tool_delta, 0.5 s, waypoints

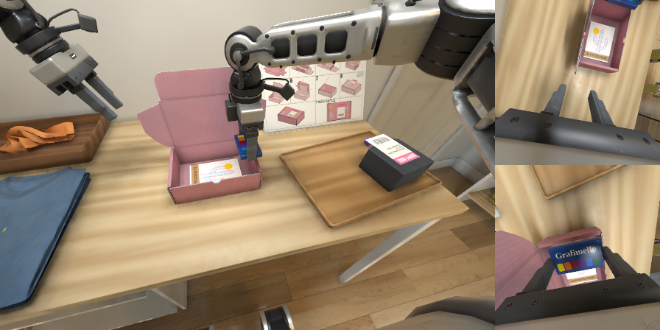R -2 303 374, 0 100 0, 22 -1 -97, 89. L -307 217 391, 36 93 8, 22 0 -98, 43. Base. Head -13 46. Camera 1229, 0 72 70, 100 0 0

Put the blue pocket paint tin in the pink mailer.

R384484544501500501492 L500500500 B500500500
